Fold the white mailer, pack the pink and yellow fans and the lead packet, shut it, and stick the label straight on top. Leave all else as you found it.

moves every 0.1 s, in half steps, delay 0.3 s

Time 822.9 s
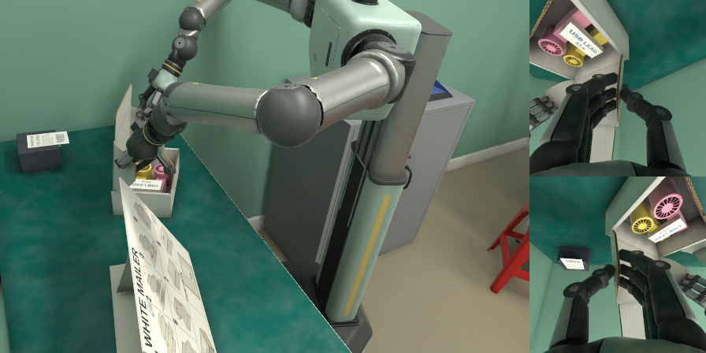C535 R430658538456579456571500429001t500488645i523510647m500507647r477504645e488575635 L436659473448578534444500417002t500512645i523491648m500493646r477494646e525577398

Rt500491500
Rt500495500i500504499 Lt500505500
Rt500499500 Lt500501500m500497501r500497500
R505494504t500501500i500501500m500502500r500502500 L505492497i500498500m500497501r500497500
R517464518501496502500i500501500r500502500e515478515 L522464486500504500500r500498500e521478484
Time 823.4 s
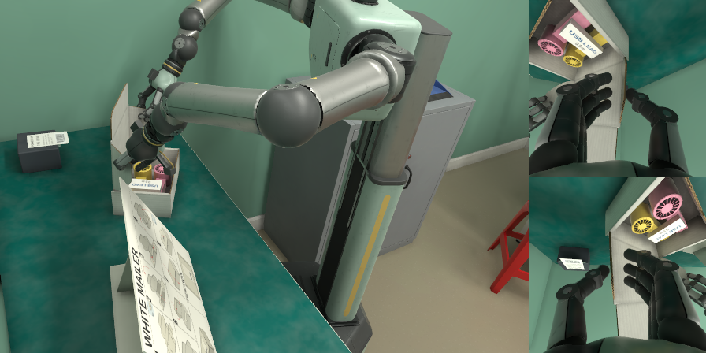C535 R430658538457579456571500429022t500478645i523518647m500517647r477517647e488575635 L436660473449579534444500417020t500521645i523482647m500483646r477483646e525577398

R528432532501490502500 L536432474499510503500e542464473
R515420528500468504500 L521420475498532505500
R493426517500444504500 L497426481498558505500
R471436509500430504500 L473434487498570505500
R461442503501428506500 L463440490498572505500
